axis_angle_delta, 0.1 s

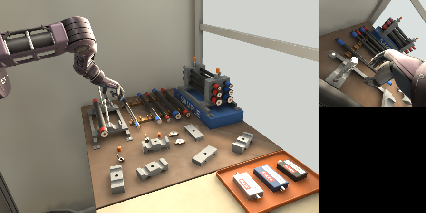R 479 93 92, 1 0 -100, 100 0 1, 37, tips 13 15 105, 20 64 106, 6 64 106, -8 34 55, -18 33 50. Base. Camera 365 -908 529, 28 85 -44, 94 -34 -7

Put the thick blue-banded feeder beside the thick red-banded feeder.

position: -0.3 0.1 0.1; rotation: -0.22 -0.97 -0.04 0.2; thumb: 0.0 0.0 0.0; index: 0.0 0.0 0.0; middle: 0.0 0.0 0.0; ring: 0.0 0.0 0.0; little: 0.1 0.0 -0.1
base: 1.4 -0.4 0.0
